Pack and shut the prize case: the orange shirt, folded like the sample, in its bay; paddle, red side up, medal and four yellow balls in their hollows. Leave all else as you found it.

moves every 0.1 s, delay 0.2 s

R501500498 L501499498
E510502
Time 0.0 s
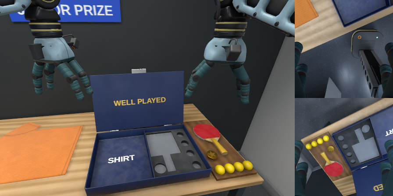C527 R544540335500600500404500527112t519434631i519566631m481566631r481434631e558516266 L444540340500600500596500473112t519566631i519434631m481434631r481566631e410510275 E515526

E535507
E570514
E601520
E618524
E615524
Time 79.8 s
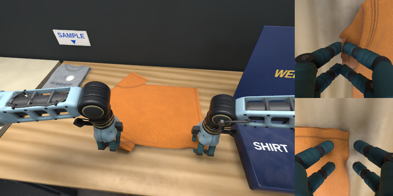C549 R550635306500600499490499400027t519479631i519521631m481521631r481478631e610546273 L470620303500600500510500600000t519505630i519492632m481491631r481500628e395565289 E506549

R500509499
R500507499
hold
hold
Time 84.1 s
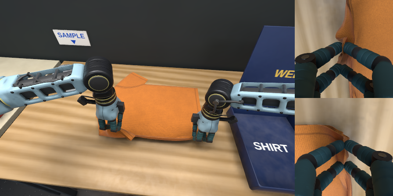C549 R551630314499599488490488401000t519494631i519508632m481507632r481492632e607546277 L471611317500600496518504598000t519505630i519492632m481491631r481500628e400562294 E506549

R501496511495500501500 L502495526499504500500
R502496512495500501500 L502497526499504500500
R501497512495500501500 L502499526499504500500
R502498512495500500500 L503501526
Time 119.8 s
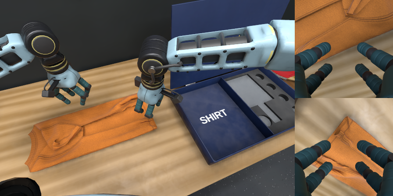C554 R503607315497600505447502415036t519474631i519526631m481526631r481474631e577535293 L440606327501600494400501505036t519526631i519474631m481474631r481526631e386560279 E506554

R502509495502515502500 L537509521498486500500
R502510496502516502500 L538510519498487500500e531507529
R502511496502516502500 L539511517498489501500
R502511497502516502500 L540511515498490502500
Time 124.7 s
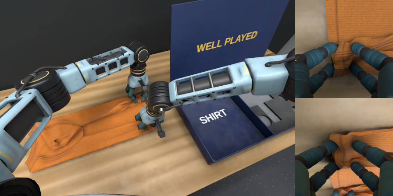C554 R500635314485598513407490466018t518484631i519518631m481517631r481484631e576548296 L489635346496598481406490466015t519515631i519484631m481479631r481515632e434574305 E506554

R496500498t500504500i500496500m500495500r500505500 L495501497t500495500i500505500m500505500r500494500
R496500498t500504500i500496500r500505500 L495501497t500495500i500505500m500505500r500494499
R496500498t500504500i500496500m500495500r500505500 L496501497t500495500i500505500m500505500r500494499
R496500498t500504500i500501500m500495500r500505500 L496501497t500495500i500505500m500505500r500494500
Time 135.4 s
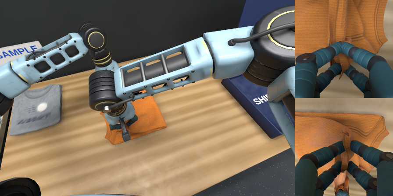C555 R480615306506598520407513466001t518498630i519514631m481509632r481494633e549536295 L469615338517598488407512466000t519502631i519493632m481489632r481505632e402569293 E506554

R489517493502500496500 L489517494502500496500
R490517494502499495500 L490517494502500496500
R491518494502499496500e480517497 L490518494502500496500
R491518495502500496500e483524498 L490518495502500495500
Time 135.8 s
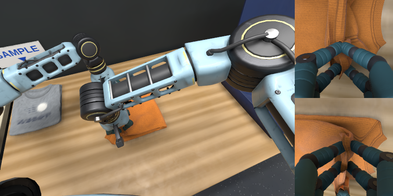C554 R477620304510597522407517467000t518498630i519514631m481509632r481494633e543538294 L466620336521597489407517466000t519502631i519493632m481489632r481505632e398570290 E506554

R492517495502500496500e485525498 L492517495502500495500
R493516495502500496500e486522497 L493516496501500496500
R495513496502500497500e488518497 L494513497501500497500
R496510497e493515498 L496510497501500497500
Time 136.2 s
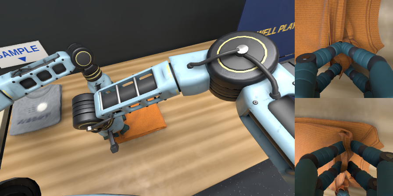C554 R474626303515596524408522467000t518498630i519514631m481509632r481494633e537544294 L462626335526596491408522467000t519502631i519493632m481489632r481505632e394572285 E506554

R498506498501500499500e497511499
hold
hold
hold
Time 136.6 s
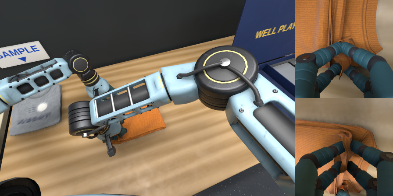C554 R473630302518595525409526467000t518498630i519514631m481509632r481494633e534550293 L461630334530595492409526467000t519502631i519493632m481489632r481505632e392573283 E506554

hold
R501500499t501523484i500462475m500459468r500541467 L500501499t500476483i500539469m500540470r500462469
R500501499t501509493i500476488m500476485r500523484e501508500 Lt500491492i500522485m500524485r500479485e500501500
Rt501491499i500496498m500500496r500498496e503512501 L500502499500500501500t500509499i500499497m500502496r500504497
R499501498499500501500t501485501i500504500m500509498r500489498 L499501498t500515501i500489500m500493499r500513500
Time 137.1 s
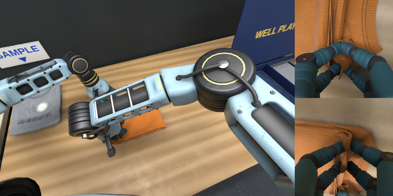C554 R472630302518595525409526467001t518498630i519514631m481509632r481494633e534550293 L461630334530595492409526467000t519502631i519493632m481489632r481505632e392573283 E506554

R498501497499500502500t500485502m500511500r500487499e504513501 L498500498499500503500i500488501m500492500r500514500
R495500497499500503500i500506502m500510501e505512501 L496499497499500503500m500492501r500512501
R494500496499500504500t500497501i500503501m500504501r500496501e504512501 L494500497498500504500m500497500r500505500e501496502
R493500496498500505500t500501500i500501500e505511501 L492500496498500505500m500499500r500501500
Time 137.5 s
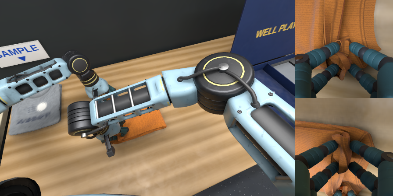C554 R471630302516596524409524467020t518481631i519517631m481518631r481482631e535554293 L460630334528596492409524467017t519517631i519484631m481483631r481518631e392572283 E506554

R491500495498500506500t500503499i500496499m500496499r500503499e504513500 L491500496498500506500r500499500
R490500495498500507500t500507498i500490497m500490497r500509497e505514500 L490500495498500507500
R489500495498500508500t500507497i500489496m500489496r500511496e505514500 L489500495498500508500
R489501495498500508500t500504499i500494498m500493498r500506498e506513500 L488500494497500508500
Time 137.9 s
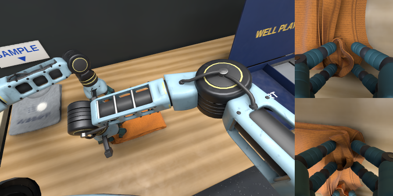C554 R468630301511597522408518466015t518484630i519515630m481515630r481484630e537558293 L457630333522597490408518466019t519518631i519482631m481482631r481519631e392571283 E506554

R489501495497500508500t500501500i500499500m500499500r500501500e503516499 L489500494497500508500
R488501494497500508500t500499501i500502501m500502501r500498501e505515499 L489500494497500508500
R488501494497500508500i500502502m500503502r500497502e504516498 L489501495497500508500
R489500494498500507500t500495502i500508503m500508503r500493503e504514498 L489501495498500507500
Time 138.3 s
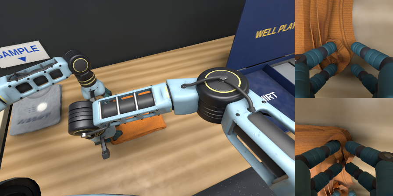C554 R464631299502598519406509466006t518487629i519510629m481510629r481489629e538563293 L453631331514598487406509466019t519518631i519482631m481482631r481518631e392571284 E506554

R490500495498500507500 L489500495498500507500
R491500496498500506500i500506501m500506501r500495501 L491499495498500506500
R494496497498500505500m500503500 L494495496498500505500
R497490499499500504500 L497490498498500504500
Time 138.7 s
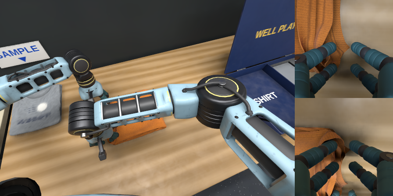C554 R460631298495599516406501466018t518483631i519517631m481517631r481483631e539567293 L449631330507599484406501466019t519518631i519482631m481482631r481518631e392570284 E506554

R500482500499500504500 L500482500499500504500
R502475501 L502475501499500504500
R503470502499500503500 L504470501499500504500
R506468502499500503500 L506467502
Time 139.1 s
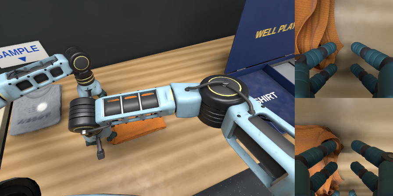C554 R459627298490598515406496466019t518482631i519518631m481518631r481482631e541566293 L448627330502598483406496466019t519518631i519482631m481482631r481518631e393569285 E506554

R512467504 L512467504499500502500
R518468506 L518468506
R527470509 L527470508
R534472511 L534472511
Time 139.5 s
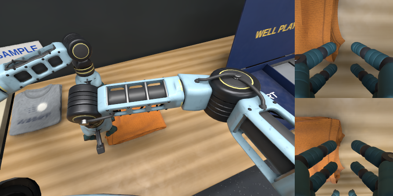C554 R462618299488598514406493466019t518482631i519518631m481518631r481482631e544563295 L450618331500598482406494466019t519518631i519482631m481482631r481518631e394567287 E506554

R540475513 L540475513e530487527
R543478515 L543478514e534485528
R544484515 L544483514
R543489515 L544488514e537489523
